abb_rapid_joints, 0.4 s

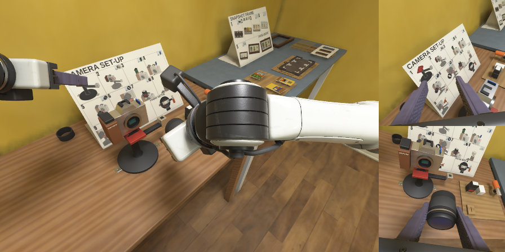R joints 81 20 -77 123 -132 90 54, 455 41 239, 60 30 -74, 62 -76 20, 55. L joints 40 64 -17 129 -132 82 43, 544 331 323, 83 1 -56, 1 -100 0, 61. Torso joints 363. Base. Head 3 44. Camera 152 5 556, 72 4 -69, 6 -100 0
T_ROB_R: MoveAbsJ [81.0,19.5,-77.2,123.4,-132.3,90.5,54.2], vmax, fine, tool0;
T_ROB_R: g_MoveTo 54.8;
T_ROB_L: MoveAbsJ [39.6,63.8,-17.4,128.9,-132.2,82.0,42.6], vmax, fine, tool0;
T_ROB_L: g_MoveTo 60.9;
Set_torso [362.8];
Set_base [0.0,0.0,0.0];
Set_head [3.2,43.7];

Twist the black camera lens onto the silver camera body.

T_ROB_R: MoveAbsJ [71.4,17.7,-83.5,116.8,-150.6,69.6,57.1], vmax, fine, tool0;
T_ROB_R: g_MoveTo 45.1;
T_ROB_L: MoveAbsJ [39.7,63.8,-17.3,128.9,-132.1,82.0,42.6], vmax, fine, tool0;
Set_head [3.1,43.7];
